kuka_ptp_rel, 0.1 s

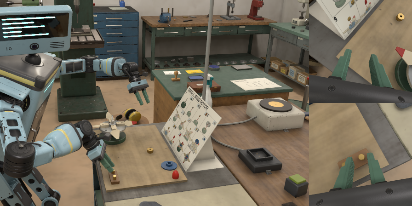R joints 86 69 -78 133 -137 74 71, 463 -290 87, 56 -1 -83, -2 -100 0, 26. L joints 97 56 -72 96 -89 59 -14, 598 247 167, 41 -48 -77, -76 -64 0, 35. Torso joints 451. Base. Camera 610 -1607 933, 2 92 -38, 100 -1 3

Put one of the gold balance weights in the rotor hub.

R: PTP_REL {A1 -0.79, A2 -0.53, A3 -0.29, A4 -1.06, A5 -0.99, A6 -0.79, A7 -0.02}
R: GRIP(25.5)
L: PTP_REL {A1 0.00, A2 0.06, A3 0.01, A4 0.10, A5 -0.02, A6 -0.01, A7 0.05}
